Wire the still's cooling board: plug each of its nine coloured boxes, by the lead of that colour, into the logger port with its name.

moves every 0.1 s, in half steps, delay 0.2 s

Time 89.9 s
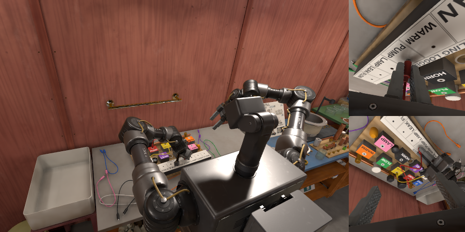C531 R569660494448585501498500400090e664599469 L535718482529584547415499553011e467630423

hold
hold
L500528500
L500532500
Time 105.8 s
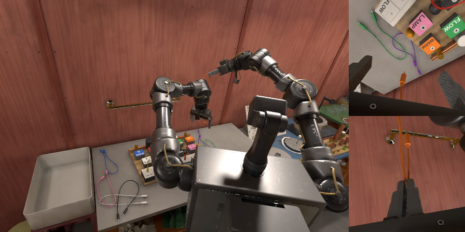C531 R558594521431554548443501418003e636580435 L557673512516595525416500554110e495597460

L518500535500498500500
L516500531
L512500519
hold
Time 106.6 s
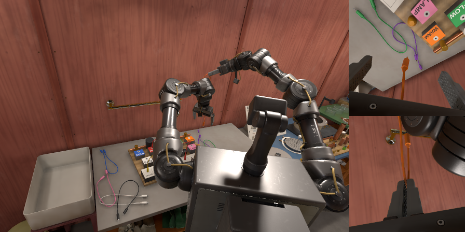C531 R558594522431554548443501418003e636580435 L561673521516596525415500553110e506599462

L509522515516500489460
L512530519523500486460
L512528519524500484500
L511524516523500486461
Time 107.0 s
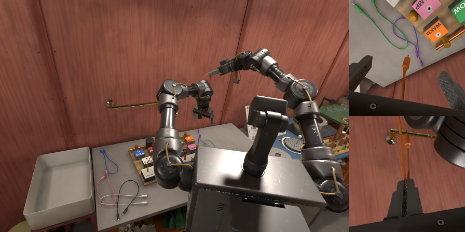C531 R558594522431554548443501418003e636580435 L562676523520593531415500553102e503600462

L511520512517500487500
hold
L503504502504500498500
hold
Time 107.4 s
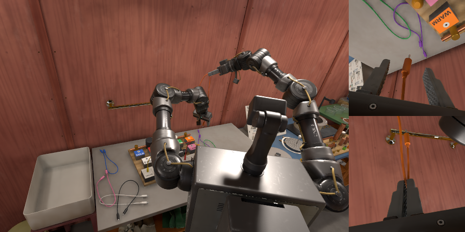C531 R558594522431554548443501418003e636580435 L564680526527586544415500553056e495606464

hold
hold
L500500500500500500460
L500500500500500500460
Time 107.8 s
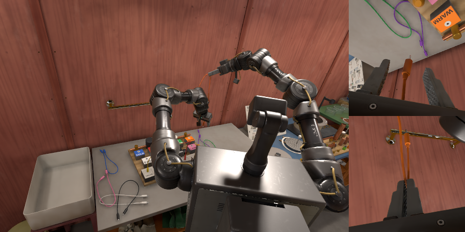C531 R558594522431554548443501418003e636580435 L565681526527585544415500553056e495607464

L500500500500500500460
L501498498500500500460
L501498498500500500467
hold
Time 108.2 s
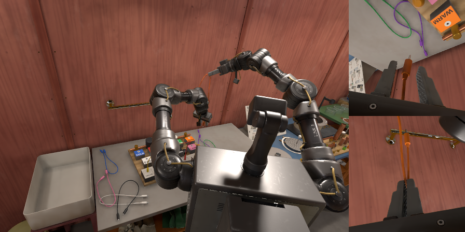C531 R558594522431554548443501418003e636580435 L565681526527585544415500553026e495607464

L500500500
hold
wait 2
R488528516 L478516512497500501500
R476556534 L456534529496500502500
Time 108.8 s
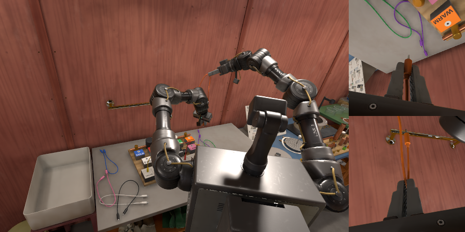C531 R558594522431554548443501418003e636580435 L565681526527585544415500553011e495607464

R464584553 L435552544493500503500e481528504
R460592560 L427560548492500505500
R459598557 L426566546492500505500
R466596550 L435570539495500504500
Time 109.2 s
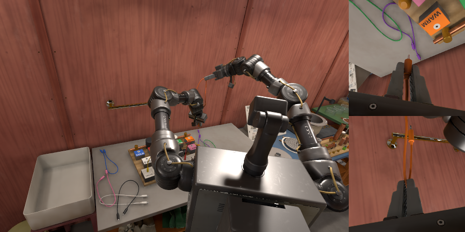C531 R554605528431554548444501417003e630586438 L556688532526587541415500553011e492611464

R475600536 L451580528496500502500
R484600525 L470584517498500503500
R491590514 L487578509499500502500
R500570504 L498560503e510534506
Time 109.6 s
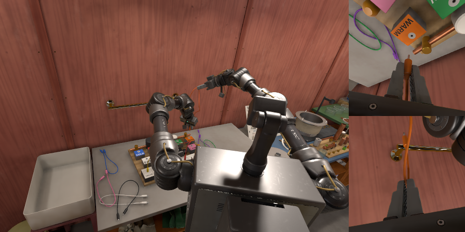C531 R547624537431554548444501417003e619600444 L544702539524589538415501553011e490619466

R503538499 L501532498
hold
L499500497
R498498496
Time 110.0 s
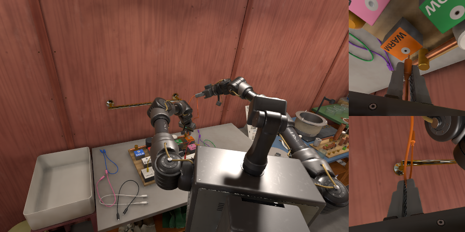C531 R547637539431554548443501418003e623608447 L544712540524590538415500553011e492627467

hold
hold
hold
hold
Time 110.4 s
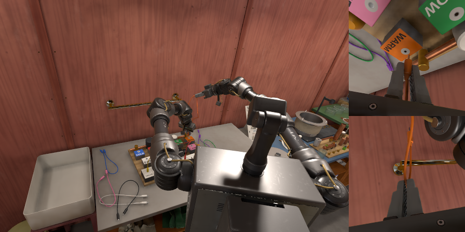C531 R546637538431554548443501418003e623608447 L543713540524589538415500553011e492627467

hold
L500498500
hold
L501498498
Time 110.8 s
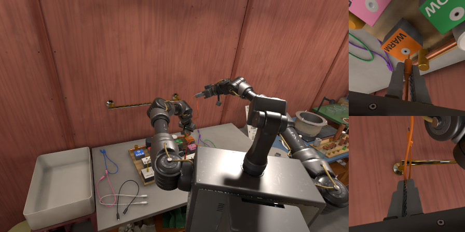C531 R546636538431554548443501418003e623608447 L543712540524589538415500553011e492627467

L501498498
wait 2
R500500500 L508500503
L515500502
L515500502
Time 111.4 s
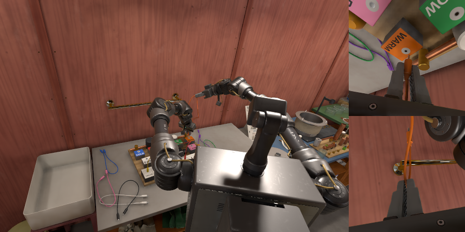C531 R546636538431554548443501418003e623608447 L543712540524589538415500553011e492627467

hold
hold
hold
hold
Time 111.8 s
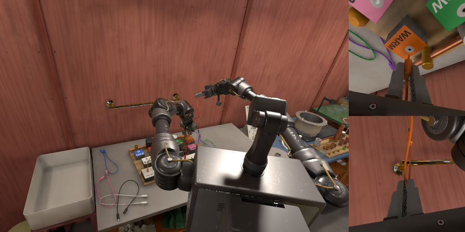C531 R547637539431554548443501418003e623608447 L546712540524590538415500553011e494627468

L500508500
L501518498
L501526498
L500526500
